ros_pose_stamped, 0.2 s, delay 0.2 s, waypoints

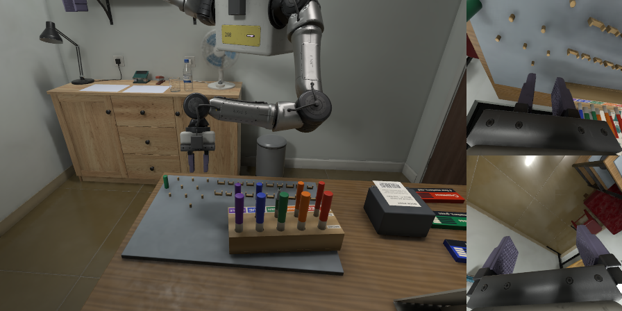R 565 -312 1305, 0 0 -100, 0 100 0, 94. L 514 249 891, 25 26 -93, -74 68 0, 28. Camera 911 791 1279, -62 -63 -47, -71 70 0
right_pose: {position: {x: 0.5655, y: -0.3124, z: 1.3054}, orientation: {x: 0.000, y: 1.000, z: 0.000, w: 0.000}}
right_gripper: {position: 0.0940}
left_pose: {position: {x: 0.5144, y: 0.2493, z: 0.8909}, orientation: {x: -0.395, y: 0.900, z: 0.073, w: 0.169}}
left_gripper: {position: 0.0282}

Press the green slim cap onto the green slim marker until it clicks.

right_pose: {position: {x: 0.5649, y: -0.3121, z: 1.3051}, orientation: {x: -0.002, y: 1.000, z: 0.000, w: 0.000}}
left_pose: {position: {x: 0.5569, y: 0.1646, z: 0.8709}, orientation: {x: -0.402, y: 0.915, z: 0.011, w: 0.028}}
